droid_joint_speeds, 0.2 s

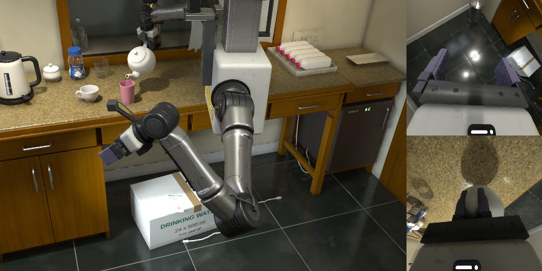R joints 46 100 -59 83 -90 82 -71, 305 -748 213, -10 -13 -99, -84 55 1, 17. L joints 8 69 37 124 -88 91 0, 395 456 427, 68 -31 -67, -46 -89 -5, 94. Torso joints 401. Base. Camera 303 1462 1130, -11 -83 -55, -99 10 5

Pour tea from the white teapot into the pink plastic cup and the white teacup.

[0.01, -0.02, -0.10, -0.14, 0.22, -0.18, -0.14, 1.00, 0.00, 0.00, 0.00, 0.00, 0.00, 0.00, 0.00, 0.00, 0.000, 0.000, 0.000, 0.00]
